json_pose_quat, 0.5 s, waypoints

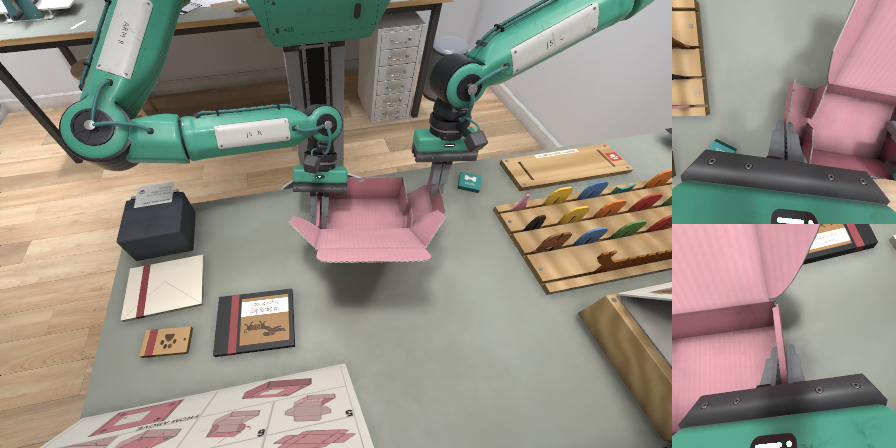R 460 -76 19, 52 -15 -84, -17 -98 7, 9. L 481 168 96, 25 -3 -97, -18 -98 -2, 1. Base. Camera 881 -108 579, -59 10 -80, 19 98 -2
{"right": {"position": [0.460, -0.076, 0.019], "rotation": [0.059, 0.956, -0.070, 0.278], "gripper": 0.009}, "left": {"position": [0.481, 0.168, 0.096], "rotation": [0.003, 0.988, -0.090, 0.125], "gripper": 0.001}, "base": [0.000, 0.000, 0.000]}

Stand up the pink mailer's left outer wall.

{"right": {"position": [0.463, -0.077, 0.010], "rotation": [0.067, 0.952, -0.068, 0.292]}, "left": {"position": [0.470, 0.106, 0.117], "rotation": [-0.121, 0.977, -0.108, 0.136], "gripper": 0.000}}
